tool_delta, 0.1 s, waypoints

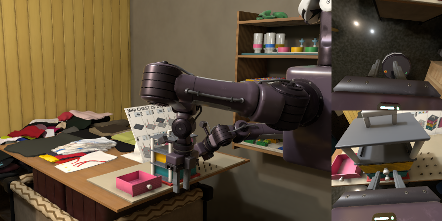R 103 442 1405, -56 62 56, 71 1 70, 36. L 53 441 1090, -3 100 3, 72 0 69, 36. Base. Camera 554, 0 17 99, 100 0 0

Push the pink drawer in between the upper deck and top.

R486612434501501500500 L621536526500554501500 B500500500
